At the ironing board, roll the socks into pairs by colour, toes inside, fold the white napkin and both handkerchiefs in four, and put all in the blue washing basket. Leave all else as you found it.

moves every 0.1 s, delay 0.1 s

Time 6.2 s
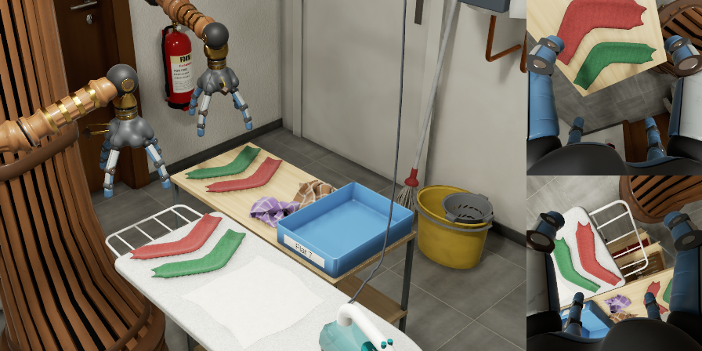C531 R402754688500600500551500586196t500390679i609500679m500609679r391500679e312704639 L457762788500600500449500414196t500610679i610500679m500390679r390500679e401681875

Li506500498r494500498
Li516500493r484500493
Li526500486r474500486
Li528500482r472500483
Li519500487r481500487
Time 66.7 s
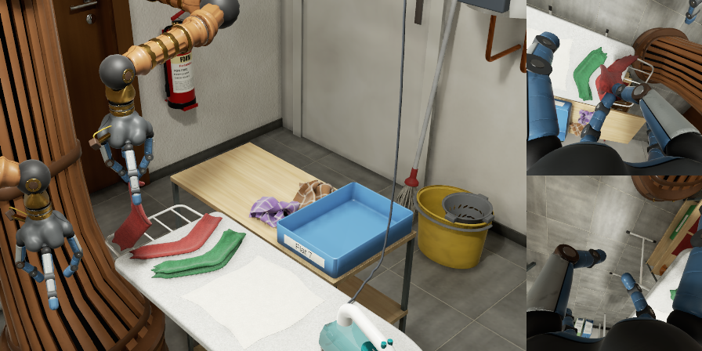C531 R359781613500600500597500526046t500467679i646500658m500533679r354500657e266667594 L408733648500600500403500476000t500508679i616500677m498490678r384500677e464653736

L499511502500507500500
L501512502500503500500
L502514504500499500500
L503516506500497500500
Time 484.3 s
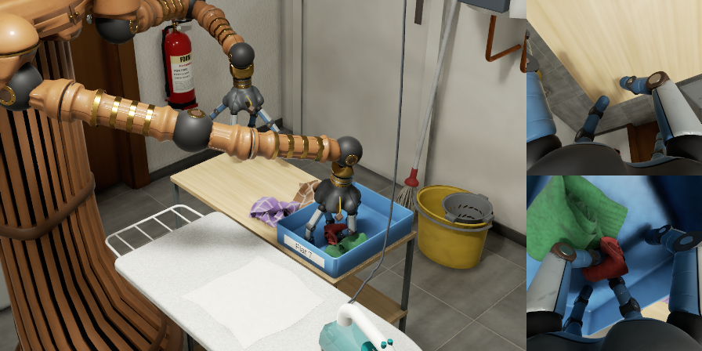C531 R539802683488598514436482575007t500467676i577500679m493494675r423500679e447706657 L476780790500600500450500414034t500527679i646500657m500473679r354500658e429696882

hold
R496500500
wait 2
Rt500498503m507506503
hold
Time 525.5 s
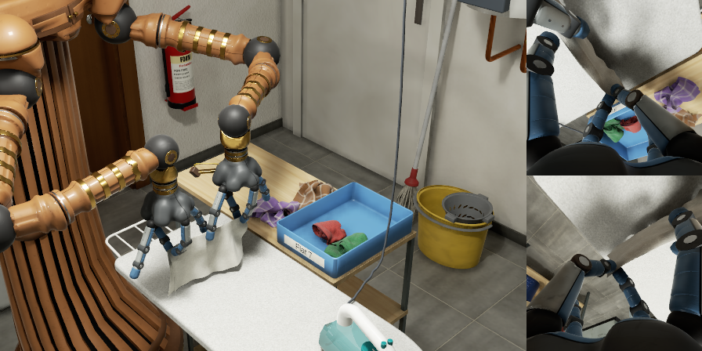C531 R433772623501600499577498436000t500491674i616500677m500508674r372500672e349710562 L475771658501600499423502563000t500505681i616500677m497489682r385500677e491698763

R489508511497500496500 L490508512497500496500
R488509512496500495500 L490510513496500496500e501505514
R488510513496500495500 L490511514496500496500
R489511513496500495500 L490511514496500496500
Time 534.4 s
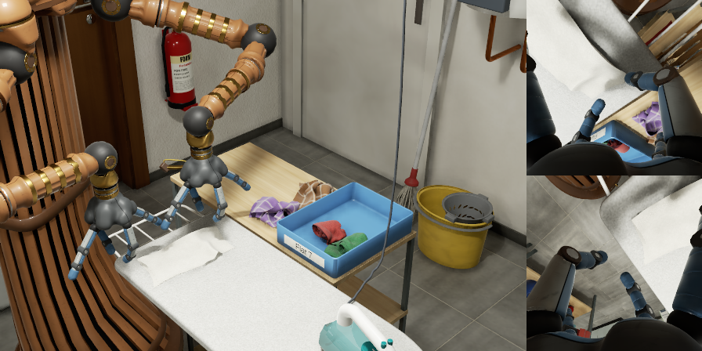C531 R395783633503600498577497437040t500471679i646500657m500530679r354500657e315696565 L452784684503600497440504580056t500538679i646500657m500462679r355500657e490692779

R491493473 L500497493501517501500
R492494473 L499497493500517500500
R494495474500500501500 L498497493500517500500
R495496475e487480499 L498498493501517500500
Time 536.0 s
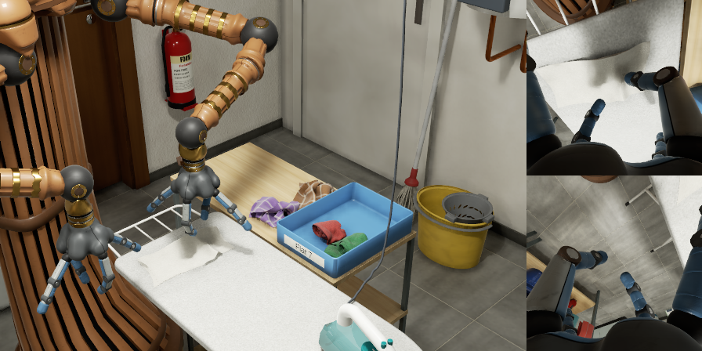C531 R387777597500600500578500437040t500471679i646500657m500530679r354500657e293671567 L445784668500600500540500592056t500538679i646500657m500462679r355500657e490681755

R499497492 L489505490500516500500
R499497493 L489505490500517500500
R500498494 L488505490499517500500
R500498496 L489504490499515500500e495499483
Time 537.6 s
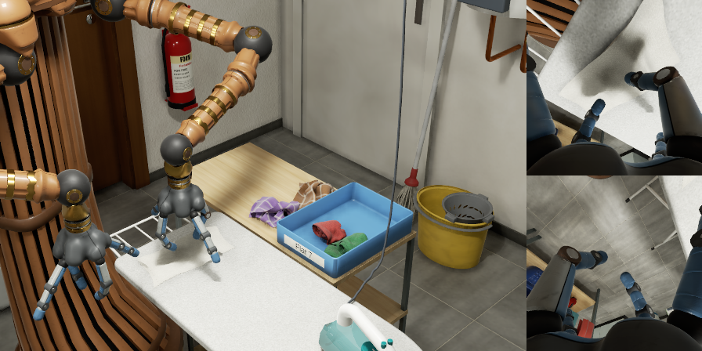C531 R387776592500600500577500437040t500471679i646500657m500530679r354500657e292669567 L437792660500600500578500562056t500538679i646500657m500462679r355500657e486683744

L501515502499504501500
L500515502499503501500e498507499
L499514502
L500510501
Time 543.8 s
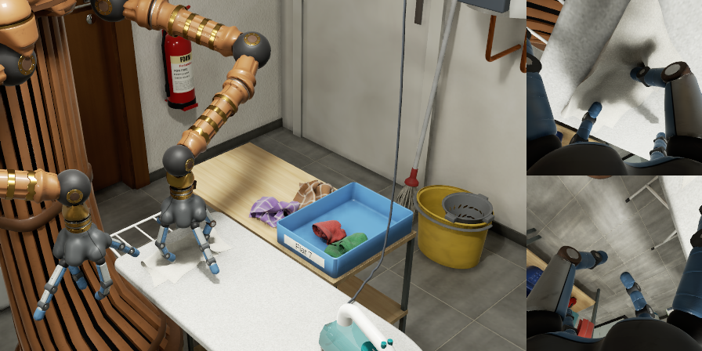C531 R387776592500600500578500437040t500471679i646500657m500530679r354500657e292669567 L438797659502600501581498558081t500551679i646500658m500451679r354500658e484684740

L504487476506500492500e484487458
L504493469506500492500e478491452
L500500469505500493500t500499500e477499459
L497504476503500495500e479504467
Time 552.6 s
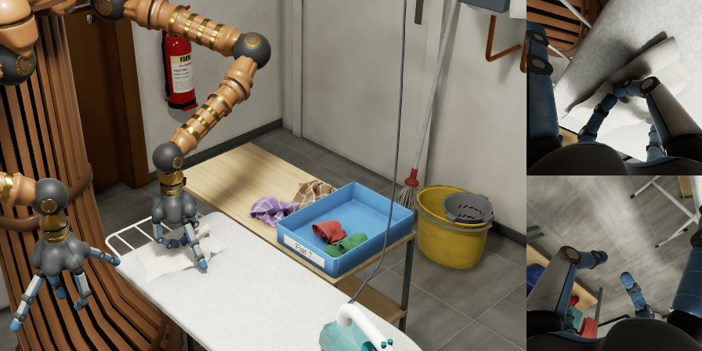C531 R377775583500600500578500437040t500471679i646500657m500530679r354500657e284658571 L431801668501600501580499560000t500511673i627500672m500494667r371500671e485688745

Lt500483493i496500502m500515493r503500501
Lt500482491i495500503m500517491r504500502
Lt500481489i497500501m500520489r505500503
Lt500480488i497500501m500521487r507500503
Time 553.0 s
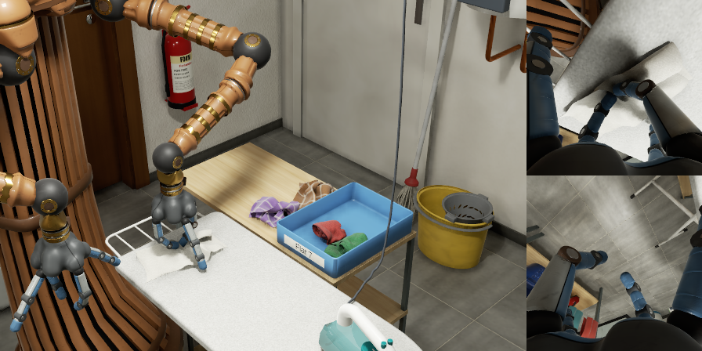C531 R377776583500600500578500437040t500471679i646500657m500530679r354500657e284658571 L431801668501600501580499560000t500510677i623500674m500492672r374500673e485688745

Lt500480487i497500501m500522486
Li495500502r504500502
Li495500502m500523484r505500502
Lt500480486i495500502
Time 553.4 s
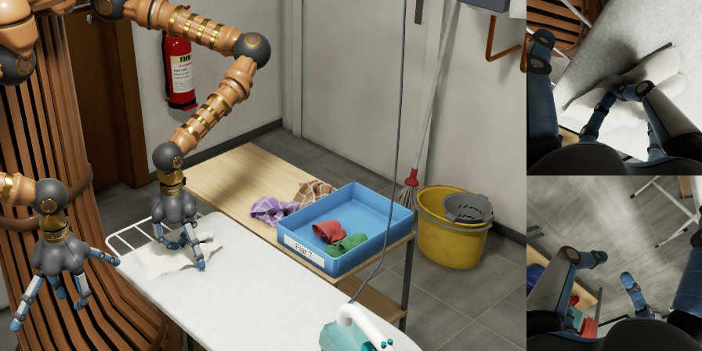C531 R377776583500600500578500437040t500471679i646500657m500530679r354500657e284658571 L430801668501600501580499560000t500509677i619500676m500491674r381500676e485688745

Lm500524483
hold
Lt500486490i503500499m500517488r496500499
Lt500508498i514500492m500494499r486500493
Lt500526502i521500487m500470505r475500485
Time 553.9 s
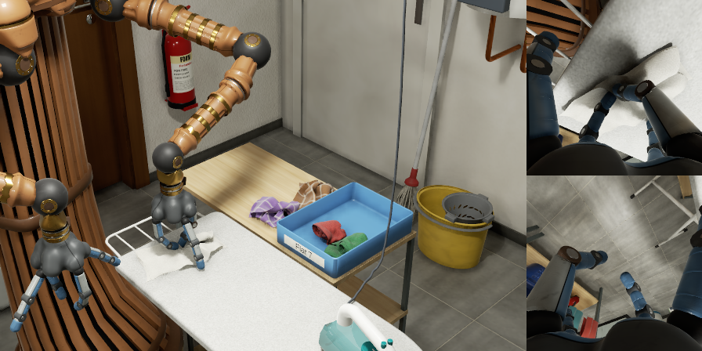C531 R377776583500600500578500437040t500471679i646500657m500530679r354500657e284658571 L431801668501600501580499560000t500511676i620500675m500491673r380500675e485688745

Lt500538504i526500483m500466506r478500486
Lt500529503m500466506r484500488
Lt500524501i509500493m500479502r492500493
Lt500516500i502500498m500483502r495500496
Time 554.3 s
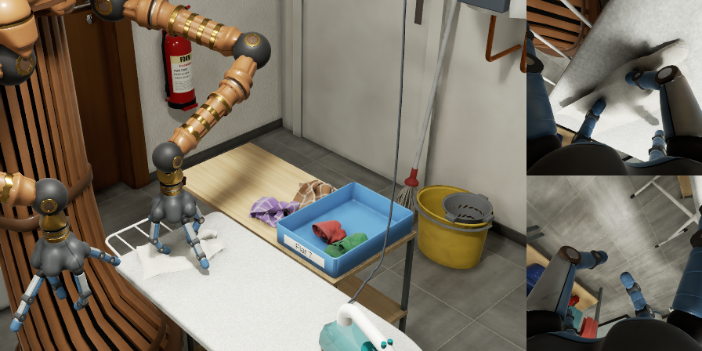C531 R377775583500600500578500437040t500471679i646500657m500530679r354500657e284658571 L431800668501600501580499560063t500543678i645500659m500461677r359500662e485688745

Lt500513500i502500498m500484502
L499500501t500502501m500486503
Lt500497500i502500498m500501501r499500499
Lt500487497i499500501m500516496r505500504
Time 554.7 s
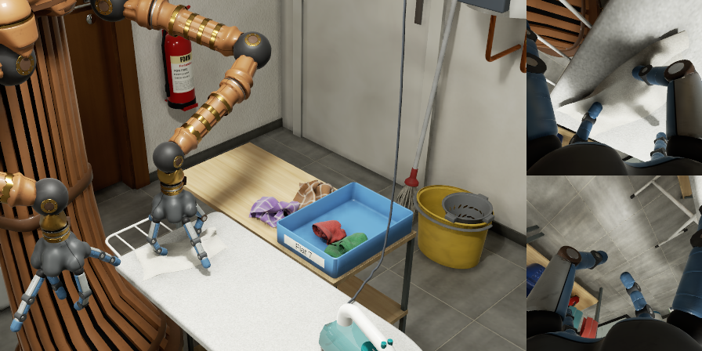C531 R377776583500600500578500437040t500471679i646500657m500530679r354500657e284658571 L431800668501600501580499560079t500552678i644500660m500453677r354500658e485687745

Lt500479494i495500504m500529490r507500506
Lt500480493i492500506m500529488r508500506
Lt500490497i491500507m500515495r508500506
Lt500515506i508500493m500475509r494500495
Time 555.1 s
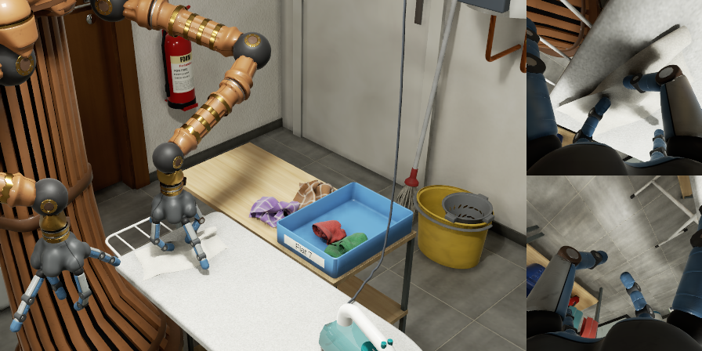C531 R377776583500600500577500437040t500471679i646500657m500530679r354500657e284658571 L431801668501600501580499560029t500530672i636500666m500482667r363500664e485688745

hold
Lt500514505i509500492
Li504500497
Lt500503500m500493502
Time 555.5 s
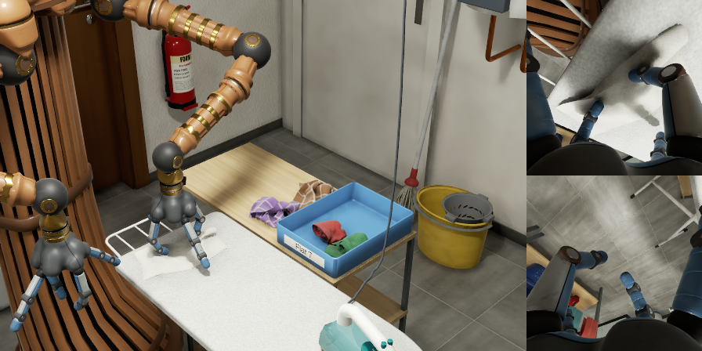C531 R377775583500600500578500437040t500471679i646500657m500530679r354500657e284658571 L431800668501600501580499560069t500545678i645500658m500457677r355500658e485687745

Lm500492502
Lt500504500
Lm500491503
Lt500500501m500491503
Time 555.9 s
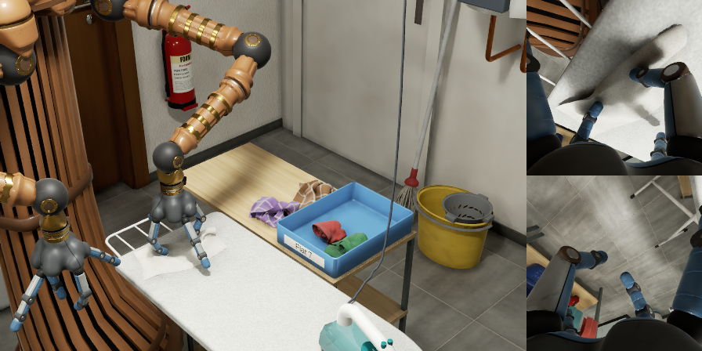C531 R377776583500600500578500437040t500471679i646500657m500530679r354500657e284658571 L431800668501600501580499560074t500549678i646500658m500455677r354500658e485687745

Lm500491503
Lm500491503
Lt500499500m500491503
Lm500491503
Lm500490503
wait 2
Lm500490503
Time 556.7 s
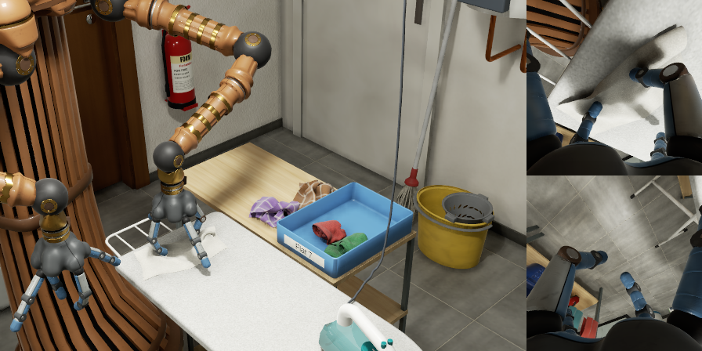C531 R377776583500600500578500437040t500471679i646500657m500530679r354500657e284658571 L431800668501600500580499560076t500548679i646500658m500453679r354500658e485687745

hold
hold
Lm500490503
Lm500489503
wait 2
L499496501t500496500m500499501
L499489501500498500500t500495500m500504500
L500483500500494500500t500495500m500509499
L501480501500491500500t500495500m500508499
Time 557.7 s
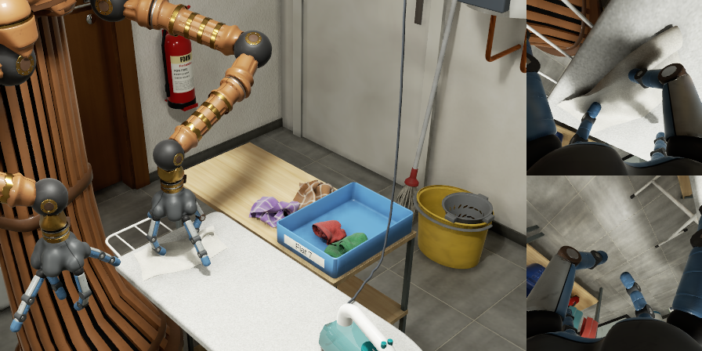C531 R377776582500600500578500437040t500471679i646500657m500530679r354500657e284658571 L431797668500600500578500562072t500544679i646500658m500453680r354500658e486686746

L504483502500488500500t500495500m500507499
L507487503500485500500t500496499m500507498e503496507
L510490505500483500500t500487495i496500504m500520493r504500503e503498509
L511491506500483500500t500498499i499500500m500502499r500500499e503500511
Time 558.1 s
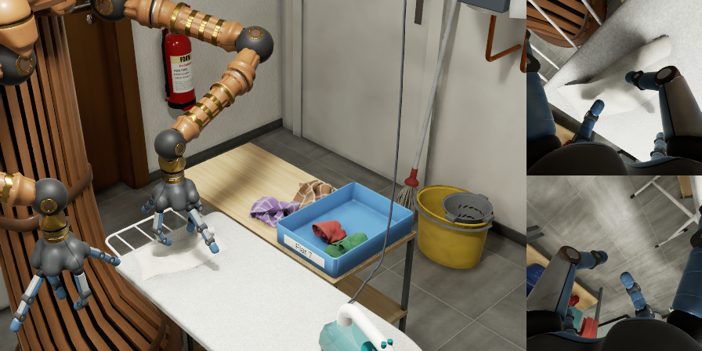C531 R377775583500600500577500437040t500471679i646500657m500530679r354500657e284658571 L433790668500600500564500577057t500538678i646500658m500462678r355500658e488684750

L512493507500483500500t500493498i497500502m500509497r503500503e504499513
L514494508500483500500t500506503i502500498m500492504r497500498
L514495508500483500500i503500498m500494503
L513497508500483500500
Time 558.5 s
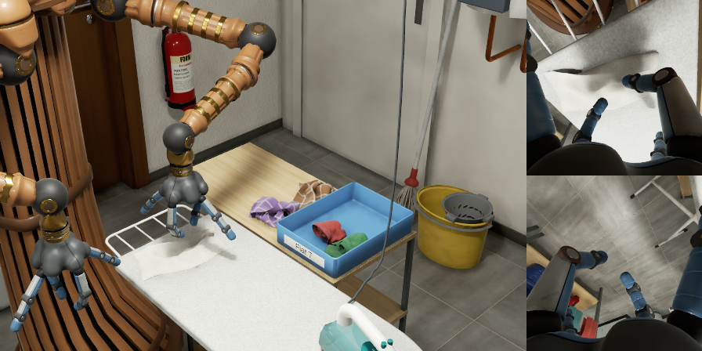C531 R377776583500600500578500437040t500471679i646500657m500530679r354500657e284658571 L439787671500600500541500591047t500534678i644500659m500467677r355500659e489684757

L512498507500483500500
L511499506500483500500
L511500505500483500500
L511500505500483500500e501502508
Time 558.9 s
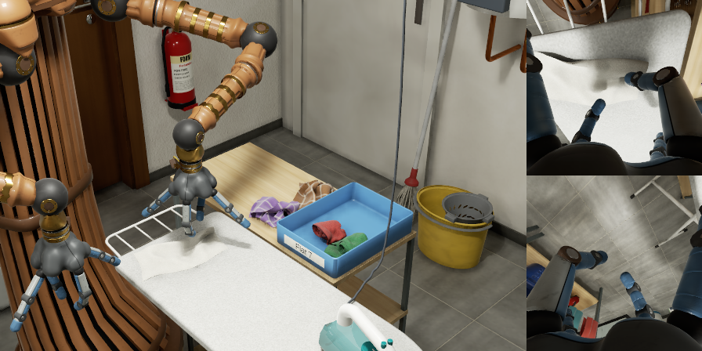C531 R377775583500600500578500437040t500471679i646500657m500530679r354500657e284658571 L445787673500600500516500599056t500538679i646500657m500463679r354500658e490687763

L510500506500484500500
L510500506500484499500
L510500505500483499500
L510500505500483500500
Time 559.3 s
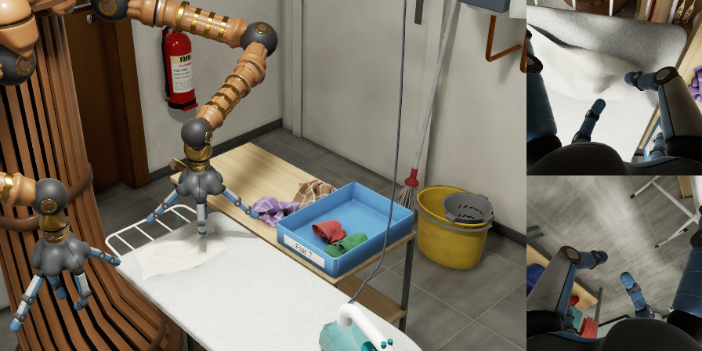C531 R377776583500600500578500437040t500471679i646500657m500530679r354500657e284658571 L450787675500600500489500599056t500538679i646500657m500463679r354500658e490689767

L510501506500483500500
L509501506500483500500e499505508
L509502505500483500500e499505507
L509503505500484500500e499506507
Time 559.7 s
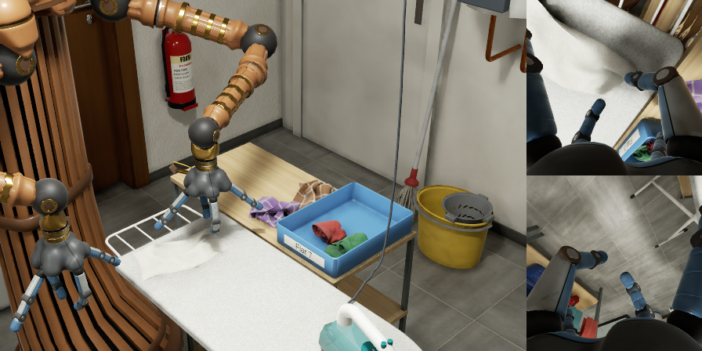C531 R377775583500600500578500437040t500471679i646500657m500530679r354500657e284658571 L454787677499600501463499593056t500538679i646500657m500463679r354500658e490692772

L508503505500485499500
L507502504500487499500
L505501503500491500500
L503501502499495500500
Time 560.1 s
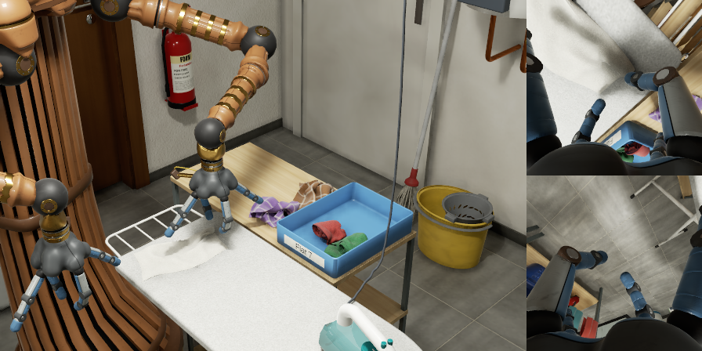C531 R377775583500600500578500437040t500471679i646500657m500530679r354500657e284658571 L458789678500600501444499583056t500538679i646500657m500463679r354500658e489694774

L501500502
hold
hold
hold
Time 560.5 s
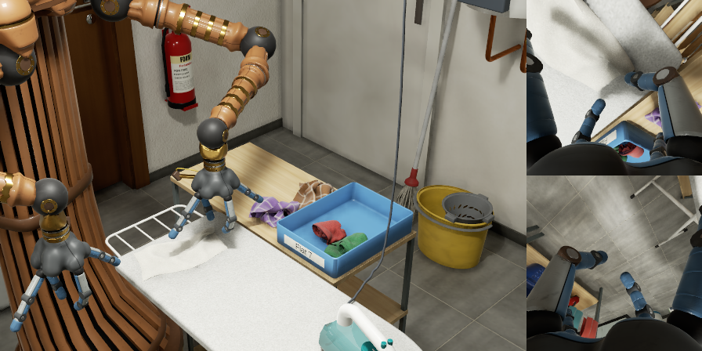C531 R377776583500600500578500437040t500471679i646500657m500530679r354500657e284658571 L459789678500600500442500581056t500538679i646500657m500463679r354500658e489695775

R502500505500502500500t500495500m500505500 Lt500502500m500498500
R506500510500503500500t500489500m500510500 L499499501500501500500
R512501518500504500500t500487500m500512500 L499500501500503500500m500498500
R516502525500507500500 L499500501500504500500
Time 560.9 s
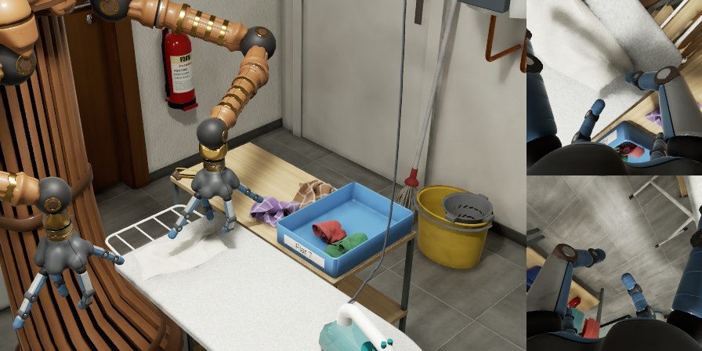C531 R380776586500600500575500433057t500461679i646500657m500537679r354500657e287661569 L459789678500600500443500582059t500539679i646500657m500461679r354500658e489694775

R520504531500509500500 L499500500500504500500
R521505535500509500500e529525489 L498501500500504500500
R521505537500510500500m500501500 L498502501500505500500
R520505538500510500500 L498501501500505500500
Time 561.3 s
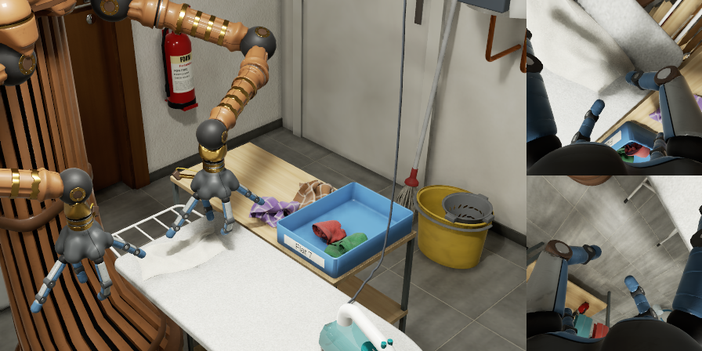C531 R389778601500600500564500423066t500457679i646500657m500542679r354500657e298672565 L458790678500600500449499586060t500540679i646500657m500460679r354500658e489694774

R519506537500510500500 L498501501500505500500
R517507538500510500500 L497502500500505500500
R516507539500510500500e533534499 L497502500500506500500
R516507539500510499500e535532501 L497502500500506500500
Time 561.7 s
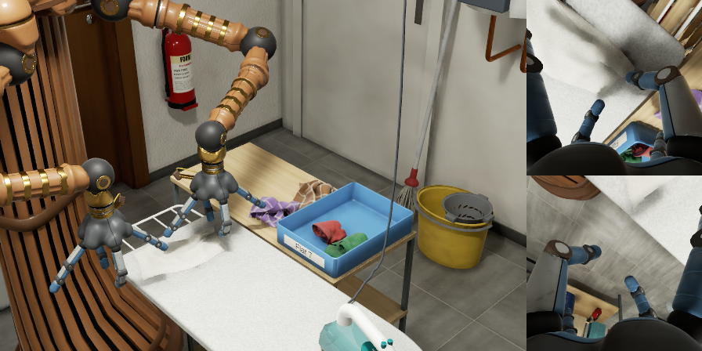C531 R398782617500600500551500414066t500457679i646500657m500542679r354500657e312688564 L457791677500600501457499590060t500540679i646500657m500460679r354500658e489694773

R514508540500509499500 L498503500499506500500
R511508542500509500500 L497503501499506500500e501496496
R510509542500510500500 L497503501500506500500
R510511541500510500500 L497504500500506500500
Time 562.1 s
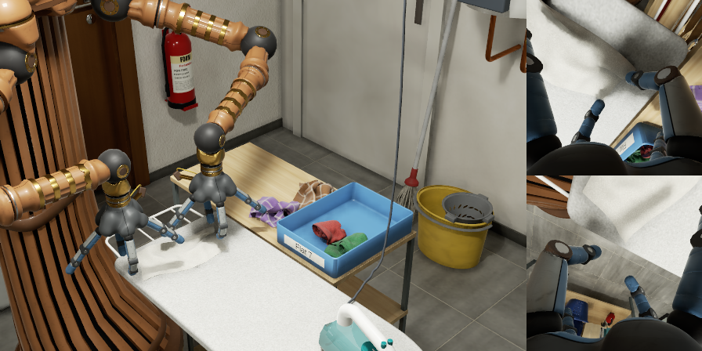C531 R404786635500600500537500407066t500457679i646500657m500543679r354500657e326704566 L456793677500600500466500594060t500540679i646500657m500460679r354500658e489692771

R510515538500508500500 L498506500500506500500
R510519534500506499500 L498508501500505500500
R508523524500504499500 L498511501
R504524514e512514509 L498513501500501500500
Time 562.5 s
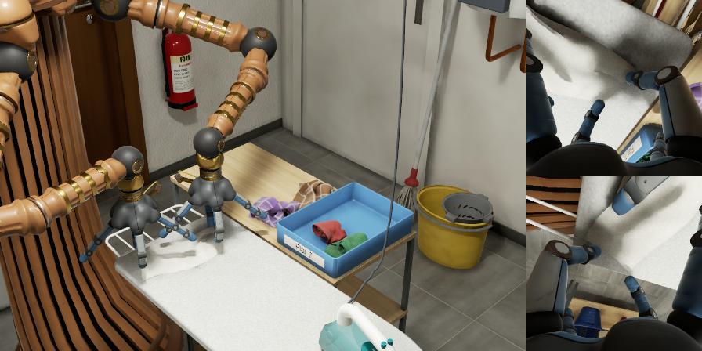C531 R408794648500600500527500404066t500457679i646500657m500543679r354500657e337719573 L456797677500600501472499596060t500540679i646500657m500460679r354500658e489694770

R501519507 L499511501
R500512503 L499508501
R499505501 L499504501
R499502500 L499502502
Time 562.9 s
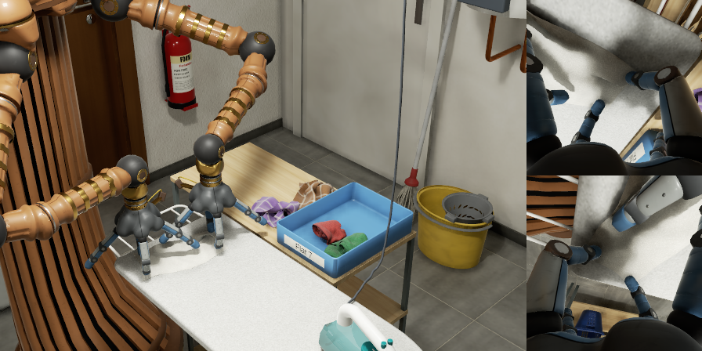C531 R409800650500600500527500404066t500457679i646500657m500543679r354500657e338720575 L456800677500600501473499596059t500540679i646500657m499461678r354500658e488696770

hold
Lm501499501
L499502502500500500500t500504500m501496501
R500502500499499500500 Lt500510500m501489501
R500502499499498500500t500501500 L499502502500498500500t500518500m501481501
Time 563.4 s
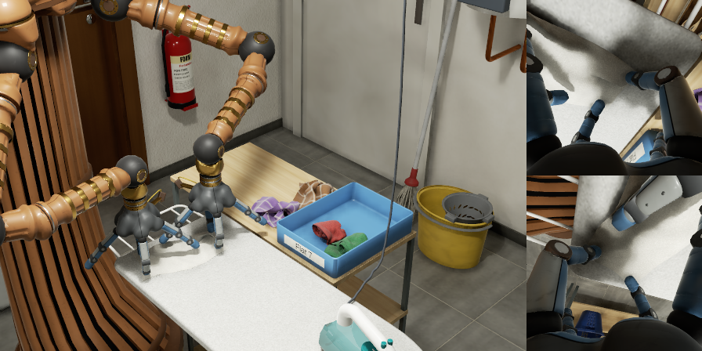C531 R409800650500600500527500404066t500457679i646500657m500543679r354500657e338720574 L456800677500600500473500596061t500541678i646500657m500460678r354500658e488696770

R501502497499497500500 L499501503500496500500t500518500m501479501
R502502495499495500500 L499501503500495500500t500511500m500480501
R503502494499494500500m501501500 L498501504501494500500t500507500m500485501
R504502493499493500500 L498501504501493500500t500498500m500489501
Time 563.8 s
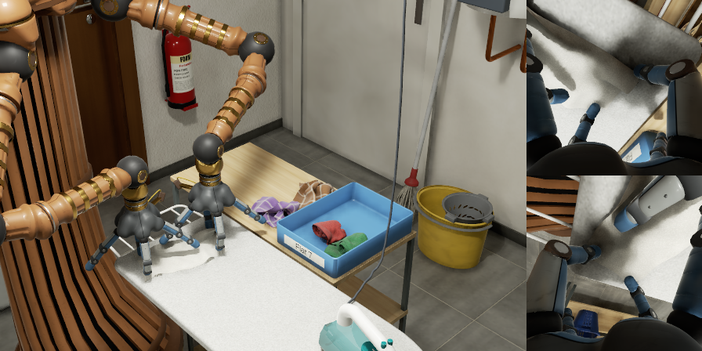C531 R409800649500600501533501406066t500456679i646500657m499542679r354500657e339718573 L455800678500600500467500594095t500558678i646500657m501444678r354500658e488698771

R504502492499493500500m501502500 L499501503500493500500t500495500
R503501492499493500500m501502501 L499501503500493500500m498495502
R503501492498493499500t500503499m501503501 L499501504501492500500m498497502
R503501493498493499500 L499501504501492500500m497500502
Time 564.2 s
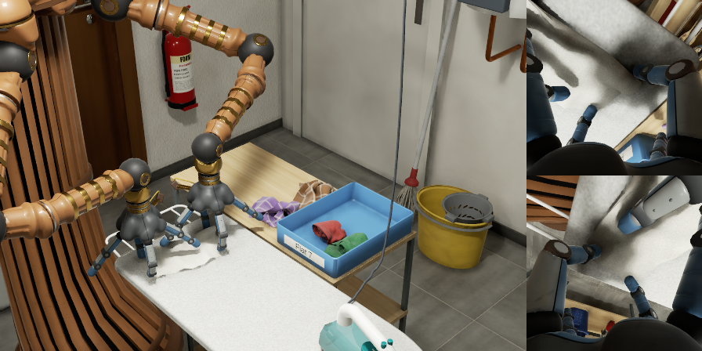C531 R411800646500600501543501410066t500456679i646500657m500542678r354500657e340714571 L455800678500600499457501590096t500554678i646500657m503439678r354500658e487700773

R503502494499493500500 L499501504501493501500m495502502e500501501
R503501495499494500500 L499501504501494501500m495504501
R502501496499496500500 L500502504501496500500m494506501
R501501497499497500500m500503501 L500502504501497500500m494507500
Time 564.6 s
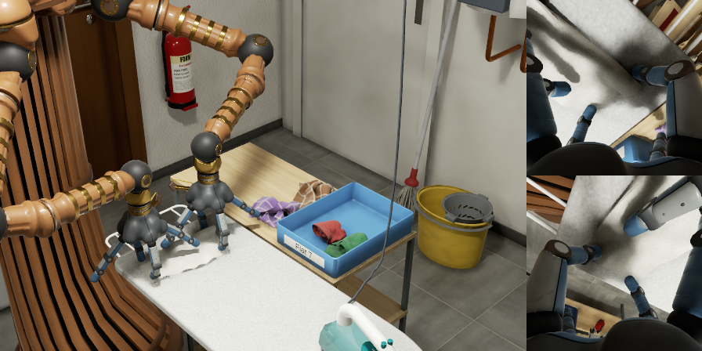C531 R412800644500600501551501414065t500457678i646500657m500542678r354500657e342712569 L454800679500600499449501586096t500554678i646500657m502439680r354500658e487700774

Rm500504502 Lm494507500
Lm495507499
Rt500501500 Lm496507499
Lm497507499
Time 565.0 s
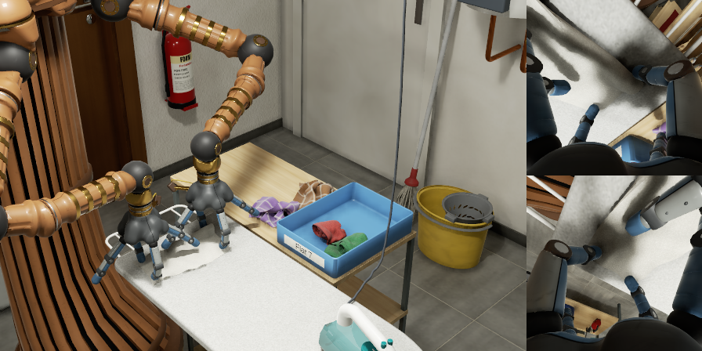C531 R413800643500600500552501415064t500458678i646500657m500542679r354500657e342711569 L454800679501600499448501585091t500554678i646500657m498444679r354500658e487700774

Rm500505502 Lm500505499
Lt500496499i498500502m502507498r502500501
Rt500501501 Lt500493499i493500506m503510498r506500505
Lt500495499i490500508m502507498r509500508
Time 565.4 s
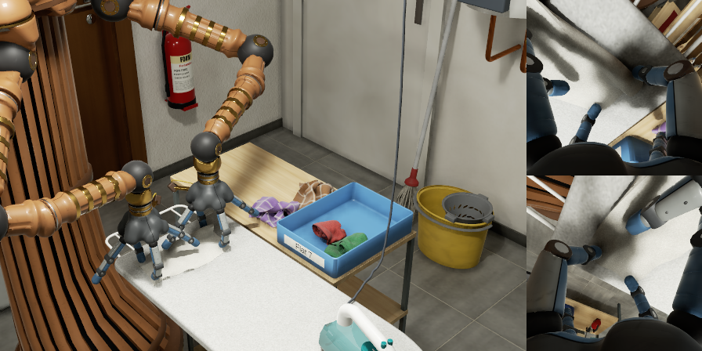C531 R413800643500600500552500415065t500458679i646500657m500542679r354500657e342711569 L454801680500600500448501585081t500551678i644500659m499450678r359500662e487700774

Rm500506502 Lt500497500i491500507m501504500r507500505
Li493500505r503500502
Lt500500501i495500504m500499501r500500499
Rm500505501 Li497500502r501500500
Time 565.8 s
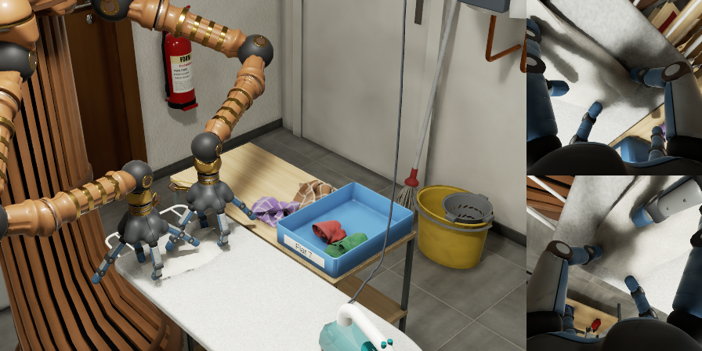C531 R413800643500600501553501415065t500458679i646500657m500542679r354500657e342711569 L454801680500600500448500585075t500548678i634500667m500454677r366500667e487700774

R500501499 L500499501t500497500i500500499m500504500r500500499
R500497499t500500499 L500496501t500489497m500516496r501500501
R500492498t500500499 L499492501t500480493i497500502m500528489r505500503
R499484497m500500499 L499487501t500477491i493500504m500531486r507500505
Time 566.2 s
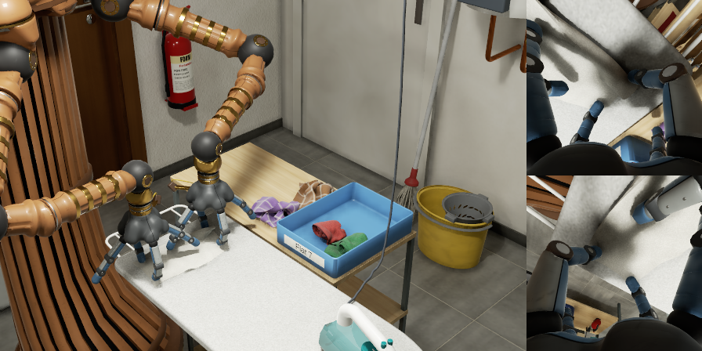C531 R413799643500600500552500415069t500458679i646500657m500547680r354500657e342710569 L454799680500600500448500585051t500537675i633500667m500467674r367500667e487700774

R497479493500499499500t500499500m500497499e497483493 L500485501t500482494i492500505m500523490r508500505
R493479484500498499500m500496499 L500485501t500511507i515500489m500484510r484500488
R489481475500497500500 L500488500t500512509m500482513
R486483469500497501500 L501492499t500505507i516500488m500489511r484500488
